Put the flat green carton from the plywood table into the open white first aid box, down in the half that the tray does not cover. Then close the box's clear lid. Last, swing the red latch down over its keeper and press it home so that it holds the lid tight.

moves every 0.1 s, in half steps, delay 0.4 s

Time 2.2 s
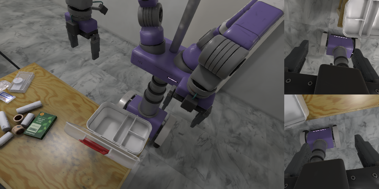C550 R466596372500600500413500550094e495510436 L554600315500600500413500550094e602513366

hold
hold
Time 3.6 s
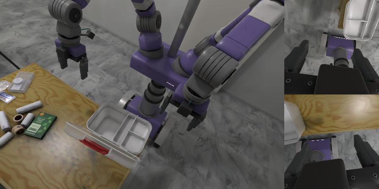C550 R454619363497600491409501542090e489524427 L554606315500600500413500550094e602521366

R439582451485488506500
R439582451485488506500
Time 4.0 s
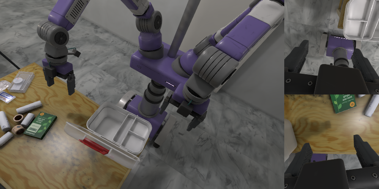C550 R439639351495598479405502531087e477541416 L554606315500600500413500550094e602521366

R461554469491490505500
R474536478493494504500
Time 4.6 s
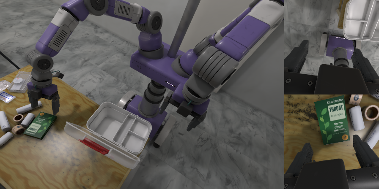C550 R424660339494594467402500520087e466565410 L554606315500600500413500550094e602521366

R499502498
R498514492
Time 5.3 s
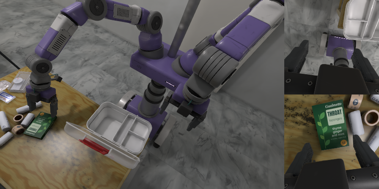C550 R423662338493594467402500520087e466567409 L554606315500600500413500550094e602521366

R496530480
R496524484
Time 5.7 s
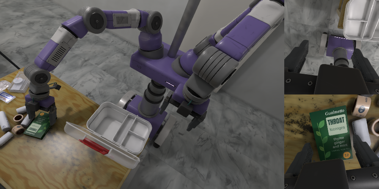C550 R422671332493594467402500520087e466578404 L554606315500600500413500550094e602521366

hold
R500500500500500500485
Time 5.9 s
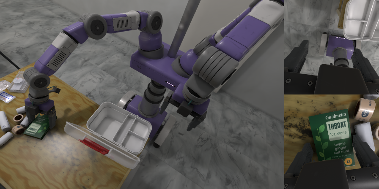C550 R421674330493594467402500519087e467586402 L554606315500600500413500550094e602521366

hold
hold
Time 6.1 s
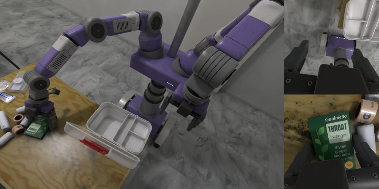C550 R421675329493594467402500520087e468587401 L554606315500600500413500550094e602521366

hold
hold
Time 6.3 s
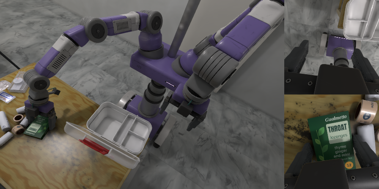C550 R421675329493594467402500520087e468587401 L554606315500600500413500550094e602521366

hold
R500498500
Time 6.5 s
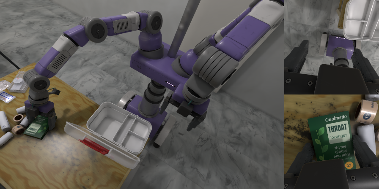C550 R421675329493594467402500520078e468587401 L554606315500600500413500550094e602521366

R504482503
R511462503
R522438507
R534424513500504500500
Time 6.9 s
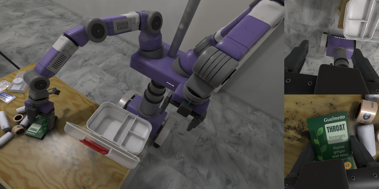C550 R421675329493594467402500520075e468587401 L554606315500600500413500550094e602521366

R553424522500508500500
R570434528500510500500
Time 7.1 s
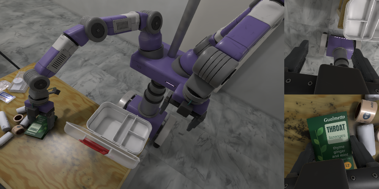C550 R422673329493594467402500520075e467585402 L554606315500600500413500550094e602521366

R581444532499512498500
R586450533499514498500
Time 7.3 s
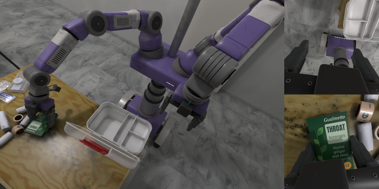C550 R424665330493594467402500520075e468571404 L554606315500600500413500550094e602521366

R587454535502514499500
R589456534502512499500
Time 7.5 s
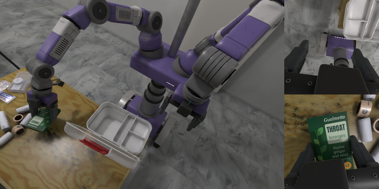C550 R431657333492594467403500523075e471559406 L554606315500600500413500550094e602521366

R590460529502512499500
R595464520502512499500
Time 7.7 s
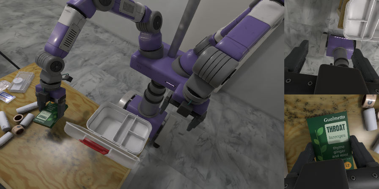C550 R437653335490594466404500527075e474553407 L554606315500600500413500550094e602521366

R598474500502508499500
R599486481502504499500
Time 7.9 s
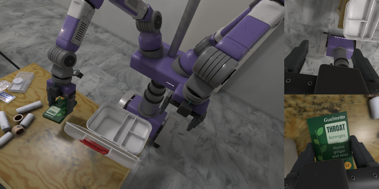C550 R447648339489594467405500532075e480544409 L554606315500600500413500550094e602521366

R597496468
R595500462
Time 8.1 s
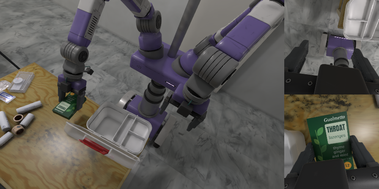C550 R456643342487594467407500536075e487536410 L554606315500600500413500550094e602521366

R590502461
R582504463
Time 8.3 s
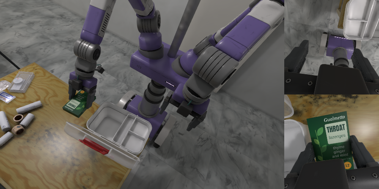C550 R469640342487594468408500540075e499530408 L554606315500600500413500550094e602521366

R563502473
R541500483
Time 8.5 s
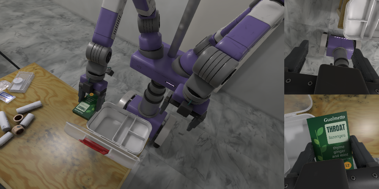C550 R477639340487594468408500540075e502529406 L554606315500600500413500550094e602521366

R519500492
R505502497
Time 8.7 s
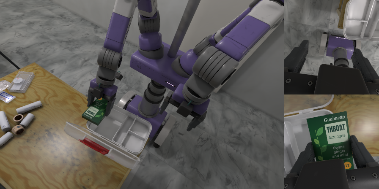C550 R487639335487594469408500540075e509529403 L554606315500600500413500550094e602521366

hold
hold
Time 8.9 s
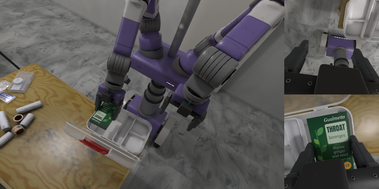C550 R494640332487594469408500540075e515530400 L554606315500600500413500550094e602521366

R500518500
R500538500
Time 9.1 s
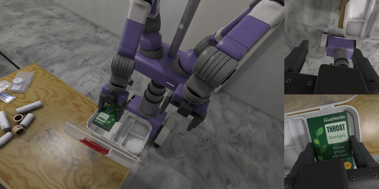C550 R497640331487594469408500540075e517530400 L554606315500600500413500550094e602521366

R500556500
R500566500
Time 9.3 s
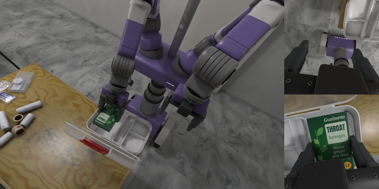C550 R497640331487594469408500540075e517530399 L554606315500600500413500550094e602521366

R501570502
R501570502
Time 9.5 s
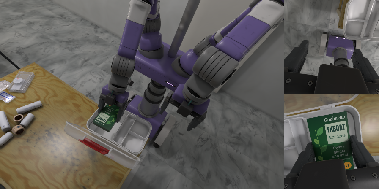C550 R497643331487594469408500540075e516532397 L554606315500600500413500550094e602521366

R500570500
R500568500
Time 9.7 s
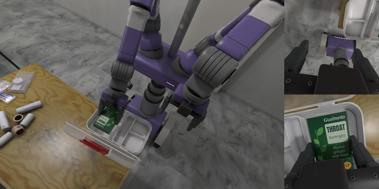C550 R496647331487594469408500540075e516534396 L554606315500600500413500550094e602521366

R500554500
R500540500
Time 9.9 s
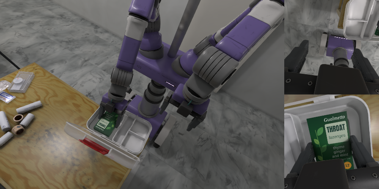C550 R497655331487594469408500540075e516539392 L554606315500600500413500550094e602521366

R500528500
R500522500498500501508
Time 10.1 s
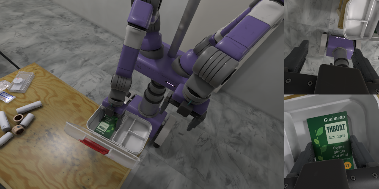C550 R497662331487594469408500540075e516544388 L554606315500600500413500550094e602521366

R500512500
hold
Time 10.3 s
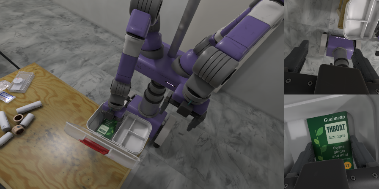C550 R497669331487594469408500540075e516548385 L554606315500600500413500550094e602521366

hold
R500496500
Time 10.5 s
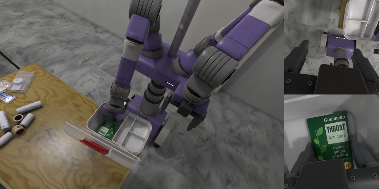C550 R497672331487594469408500540075e516551383 L554606315500600500413500550094e602521366

R500480500
R500460500 L497500499
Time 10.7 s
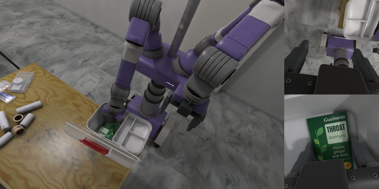C550 R497674331486594468408500540081e516552383 L554606315500600500413500550094e602521366

R500434500 L486496496497506499500
R500414500 L471494493494514501500
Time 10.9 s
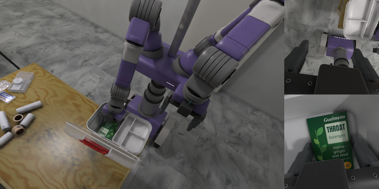C550 R497674331486594468408500540083e516552383 L554606315500600500413500550094e602521366

R500404500 L451490485489522501500
R498402501 L436486482485528501500
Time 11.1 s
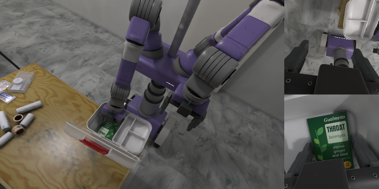C550 R497671331486594468408500540083e517549385 L554606315500600500413500550094e602521366

R493402504 L426484481485532501500
R481404508502502499503 L424482477483534502500
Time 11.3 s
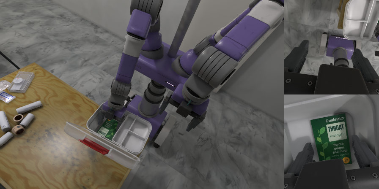C550 R497663331486594468408500540083e517542389 L552605314500600499415501553094e601522366

R455424522 L424482477482534501500
R428450534500500500505 L422482478482534501500
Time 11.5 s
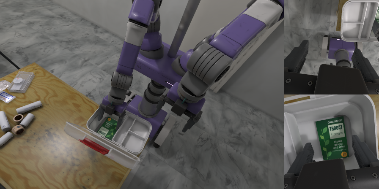C550 R497655331486594468408500540083e517539392 L548604313499600496418502558094e599522365

R408472545 L421484479483534502500
R403484548500500500503 L421486476483534502500
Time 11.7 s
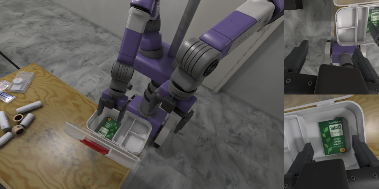C550 R496642332486594468408500540083e516530401 L538602310497599489428506569094e593524364

R401490549 L422500465485532501500
R403490548 L426518451487528500500
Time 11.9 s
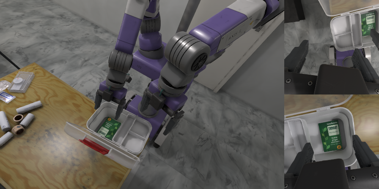C550 R492635333486594468408500540086e514528404 L532601308496599484435509575094e591524363

R407490546 L442542443491516500500
R416492543502500499503 L461556439496506502500
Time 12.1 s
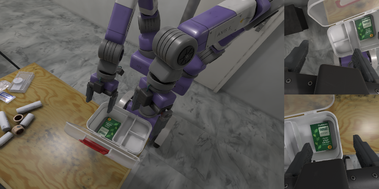C550 R480632340486594468408500540091e504525411 L522599306492597478448515584094e584527362

R437492531 L478552451
R459494520 L488536465
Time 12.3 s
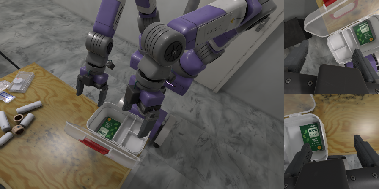C550 R472631344486594468408500540091e500525413 L516598303490596475455519588094e581529361

R478498510 L494516485
R493500504
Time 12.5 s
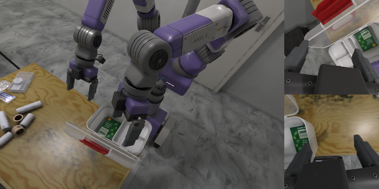C550 R460630350487594468408501540094e492526420 L508604295488595472462522590094e573539355

L502500499
hold
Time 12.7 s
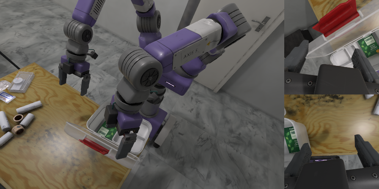C550 R453629353487594469408501540094e489526422 L506609291488595472462521590094e570543353

hold
hold
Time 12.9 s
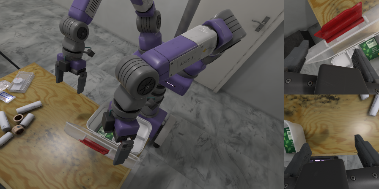C550 R452629353487594469408501540094e489526422 L505610289488595472462521590094e570544353

L497514495
L495528491
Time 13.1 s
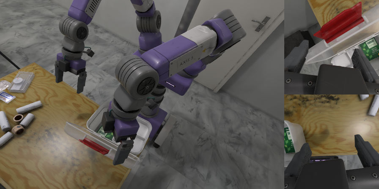C550 R452629354487594469408501540094e489527422 L505610289488595472462521590094e570544353

L493542488
L492546486
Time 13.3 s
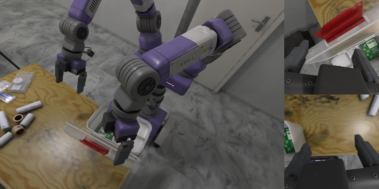C550 R452629354487594469408500540094e489526422 L505610289488595472462522590094e570544353

L496540488
L497528495
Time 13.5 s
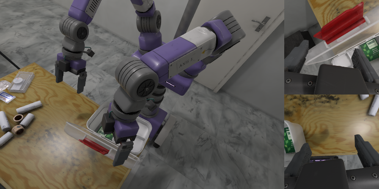C550 R452629354487594469408500540094e489526422 L505612289488595472462521590094e570544352

L504506507
L510488522498500501500
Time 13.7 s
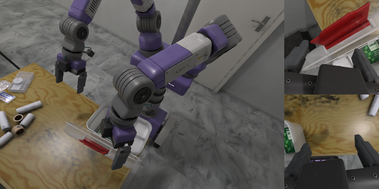C550 R452629354487594469408500540094e489526422 L504617287488595472462521590094e569547351

L513474532496500502500
L517472541
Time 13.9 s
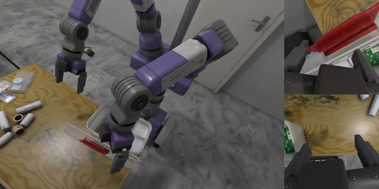C550 R452629354487594469408500540094e489526422 L504621286488595472462521590094e567550350

L523470551496500500500
L527472563494500501500
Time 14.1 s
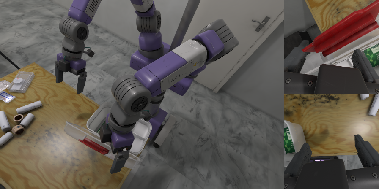C550 R452629353487594469408500540094e489526422 L505620288487595472462522590094e569547351

L532478576495500503500
L536488583495500503500
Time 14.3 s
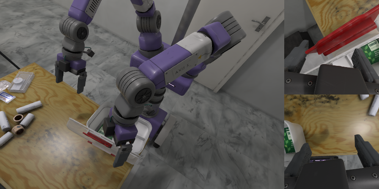C550 R452629354487594469408500540094e489526422 L506617292487595470462523590094e572542353

L537500585492500502500
L536514583492500502500
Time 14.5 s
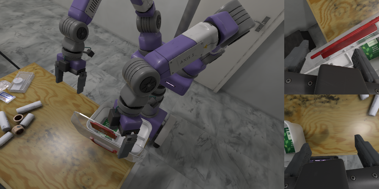C550 R452629353487594469408500540094e489527422 L509614299486594468462525589094e576535358

L532532580495500503500
L529546575495500503500
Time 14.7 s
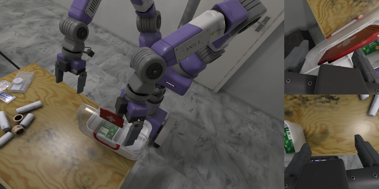C550 R452629354487594469408500540094e489527422 L512613305485593467461526589094e578531360

L527546576494500501500e497482536
L528540578494500501500e494482540
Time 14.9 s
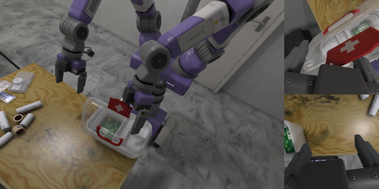C550 R452629354487594469408500540094e489527422 L517614316484591463461529587094e583523369

L525542573495500503500
L522548563495500503500
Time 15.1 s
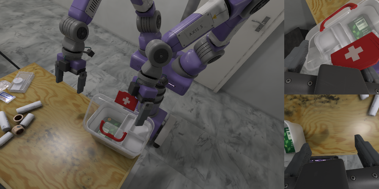C550 R452629354487594469408500540094e489527422 L519617323483591461461530587094e584521371

L516550546
L510546531498498501500
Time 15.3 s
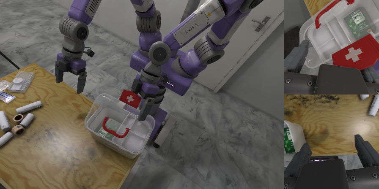C550 R452629354487594469408500540094e489527422 L522622331482589459461532586094e583519375

L507546521496498502500
L506544520496500502500
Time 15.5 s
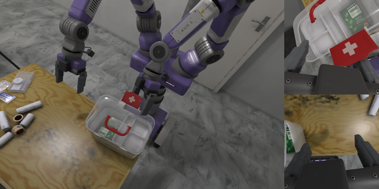C550 R452629354487594469408500540094e489526422 L525627338481588457461533586094e582518380

L506538520
L503530523
